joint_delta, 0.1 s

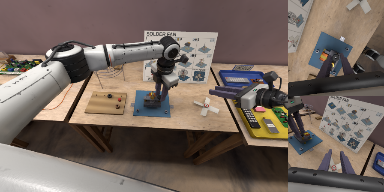R joints 28 53 -30 97 -97 46 -30, 587 -227 137, 58 58 -57, 71 -70 0, 32. L joints 80 9 -87 67 80 -87 -167, 528 23 94, 0 0 -100, -71 -70 0, 33. Torso joints 379. Base. Head 13 51. Camera 144 17 562, 61 14 -78, 23 -97 0

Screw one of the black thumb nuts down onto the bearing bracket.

L500501500501500499500505 B500500500 E499500
